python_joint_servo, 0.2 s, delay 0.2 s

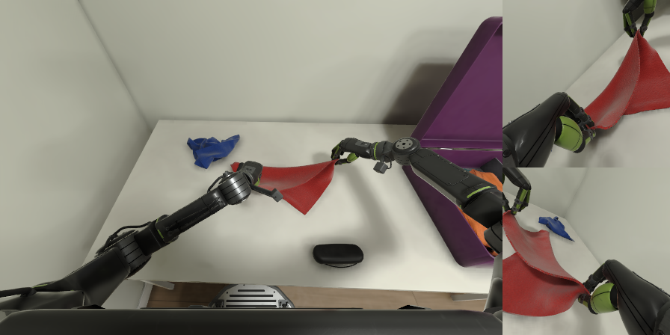R joints 49 56 -63 67 125 -40 -64, 568 -325 116, 16 26 -95, 70 65 29, 0, tips 15 38 125, 21 50 126, 7 50 126, -13 47 122, -28 49 109. L joints 30 16 -58 107 1 -74 47, 469 -16 113, 18 -6 -98, -94 28 -19, 0, tips 16 -33 123, 21 -48 125, 4 -43 124, -12 -47 122, -28 -49 110. Torso joints 474. Base. Head 0 52. Camera 98 -2 676, 62 0 -79, 0 -100 0
right.servo_j([0.862, 0.982, -1.095, 1.178, 2.178, -0.704, -1.117])
right.gripper.move(0.000)
right.move_thumb(0.015, 0.038, 0.125)
right.move_index(0.021, 0.050, 0.126)
right.move_middle(0.007, 0.050, 0.126)
right.move_ring(-0.013, 0.047, 0.122)
right.move_little(-0.028, 0.049, 0.109)
left.servo_j([0.527, 0.280, -1.006, 1.873, 0.015, -1.299, 0.818])
left.gripper.move(0.000)
left.move_thumb(0.016, -0.033, 0.123)
left.move_index(0.021, -0.048, 0.125)
left.move_middle(0.004, -0.043, 0.124)
left.move_ring(-0.012, -0.047, 0.122)
left.move_little(-0.028, -0.049, 0.110)
torso.move(0.474)
base.move(0.000, 0.000, 0.000)
head.move(0.001, 0.906)

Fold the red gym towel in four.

right.servo_j([0.861, 1.003, -1.091, 1.212, 2.175, -0.696, -1.100])
right.move_thumb(0.020, 0.078, 0.102)
right.move_index(0.018, 0.027, 0.114)
right.move_middle(0.005, 0.037, 0.119)
right.move_little(-0.028, 0.050, 0.109)
left.servo_j([0.536, 0.305, -0.994, 1.896, 0.054, -1.288, 0.794])
left.move_thumb(0.020, -0.068, 0.106)
left.move_index(0.018, -0.027, 0.113)
left.move_middle(0.005, -0.036, 0.120)
left.move_ring(-0.012, -0.048, 0.122)
head.move(-0.001, 0.907)
